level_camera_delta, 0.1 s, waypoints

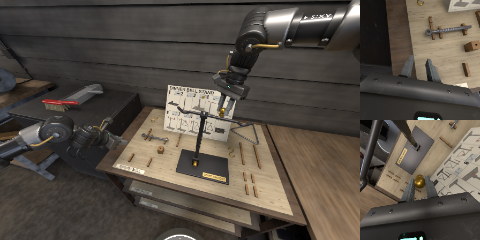R 182 305 407, -13 98 -11, -55 2 83, 26. L -315 517 419, 25 80 55, 83 12 -55, 32. Base. Head 0 41. Camera 1396, 0 66 75, 100 0 0

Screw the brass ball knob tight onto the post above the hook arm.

R457437475506474499474 L500500501501501499500 B500500500 E501500
